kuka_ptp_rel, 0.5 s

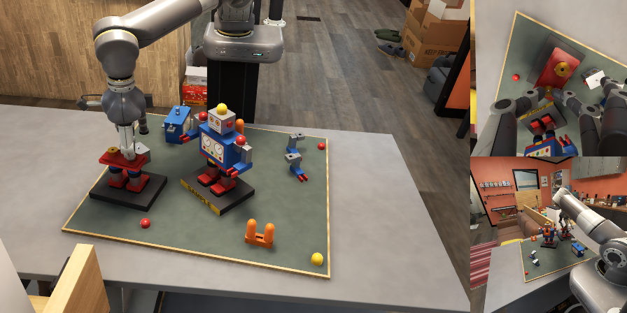R joints -7 63 -56 63 23 91 98, 725 -226 166, 0 0 -100, -98 -22 0, 9, tips 0 -18 174, 30 103 172, 0 15 176, -30 103 173. Torso joints 788. Base. Camera 1499 43 752, -80 -1 -60, -4 100 5

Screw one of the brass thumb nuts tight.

PTP_REL {A1 0.25, A2 -0.46, A3 0.66, A4 -0.22, A5 -0.99, A6 0.10, A7 -2.44}
GRIP(33.5)
SET_thumb({thumb_x 0.0, thumb_y -13.7, thumb_z 2.4})
SET_index({index_x 0.0, index_y 20.4, index_z -14.3})
SET_middle({middle_x 0.0, middle_y 18.6, middle_z 3.9})
SET_ring({ring_x 0.0, ring_y 20.7, ring_z -14.7})
